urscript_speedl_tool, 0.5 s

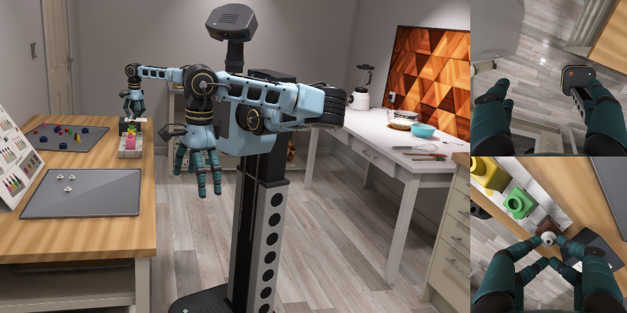R -458 510 1943, 0 100 0, -83 0 55, 17, tips 18 -17 130, 19 17 131, -19 7 127, -19 -7 127. L -61 358 842, 0 100 0, -52 0 85, 112, tips 19 66 131, 19 -66 131, -19 -66 131, -19 66 131. Base. Camera 1482, 2 33 94, 100 -7 0

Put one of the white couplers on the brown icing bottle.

speedl(in_tool([-0.008, 0.000, 0.011, 0.00, 0.00, 0.00]), a=5) # right
rq_move(248) # right
set_thumb([0.000, 0.000, 0.000]) # right
set_index([0.000, 0.000, 0.000]) # right
set_middle([0.000, 0.000, 0.000]) # right
set_ring([0.000, 0.000, 0.000]) # right
speedl(in_tool([0.000, 0.000, 0.000, 0.00, 0.00, 0.00]), a=5) # left
rq_move(0) # left
set_thumb([0.000, 0.000, 0.000]) # left
set_index([0.000, 0.000, 0.000]) # left
set_middle([0.000, 0.000, 0.000]) # left
set_ring([0.000, 0.000, 0.000]) # left
set_base([0.000, 0.000, 0.000])
